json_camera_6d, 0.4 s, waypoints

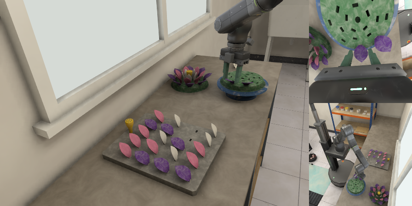R 326 -106 1008, 0 90 44, 61 35 -71, 48. Base. Camera 547, -8 -86 -50
{"arm": {"position": [0.326, -0.106, 1.008], "rotation": [0.792, -0.270, 0.548, 0.611, 0.350, -0.710], "gripper": 0.048}, "base": [0.000, 0.000, 0.000]}

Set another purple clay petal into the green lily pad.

{"arm": {"position": [0.320, -0.122, 0.995], "rotation": [0.797, -0.266, 0.542, 0.604, 0.352, -0.715], "gripper": 0.048}, "base": [0.000, 0.000, 0.000]}
